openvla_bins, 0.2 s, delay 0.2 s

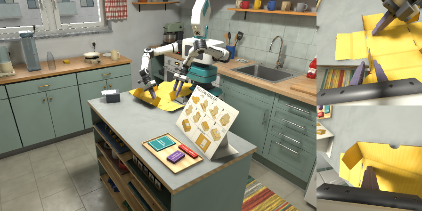R -15 -27 1912, 39 92 -4, -55 27 79, 0. L 137 -92 1963, -36 93 9, -67 -32 67, 34. Base. Camera 808, 0 -90 -43

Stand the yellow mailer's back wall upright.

128 128 128 128 128 128 0 128 128 128 128 128 127 68 128 128 128
